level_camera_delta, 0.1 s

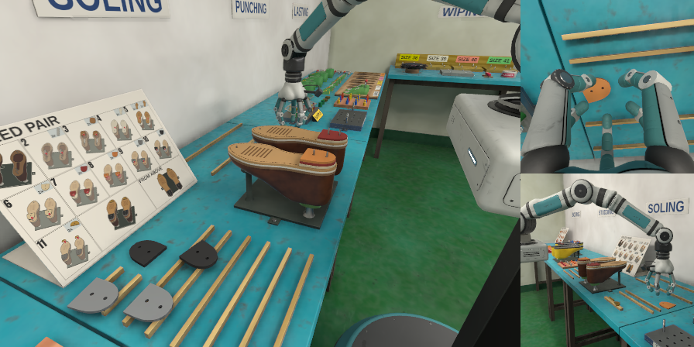R 116 338 1035, 1 100 -1, -99 1 -11, 65, tips 0 -41 147, 38 -12 146, 24 33 147, -24 33 147, -39 -13 147. Base. Camera 1209, 0 48 88, 100 1 0

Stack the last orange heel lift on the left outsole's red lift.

R498513528501500500501t500500500i500500500m500500500r500500500l500501501 B500500500
